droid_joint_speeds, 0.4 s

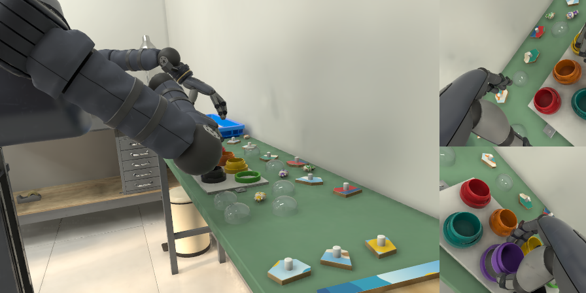R joints 48 -2 -76 106 13 -103 70, 412 134 60, 0 -1 -100, 98 22 0, 47, tips 15 14 125, 24 76 126, 6 77 125, -10 42 56, -22 42 51. L joints 67 82 -72 122 74 -52 19, 470 310 136, 0 0 -100, -91 42 0, 96, tips 15 12 123, 21 -106 124, 4 -106 125, -13 -107 122, -28 -104 102. Torso joints 665. Base. Camera 179 -829 301, 27 94 -22, 95 -30 -8

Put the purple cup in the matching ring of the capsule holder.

[0.00, 0.00, -0.01, -0.01, 0.00, 0.02, 0.01, 0.66, 0.000, 0.000, 0.000, 0.000, 0.000, 0.000, 0.000, 0.000, 0.000, 0.000, 0.000, 0.000, 0.000, 0.000, 0.000, 0.00, 0.00, 0.00, 0.00, 0.00, 0.00, 0.00, 0.00, 0.000, 0.000, 0.000, 0.000, 0.000, 0.000, 0.000, 0.000, 0.000, 0.000, 0.000, 0.000, 0.000, 0.000, 0.000, 0.000, 0.000, 0.000, 0.000]
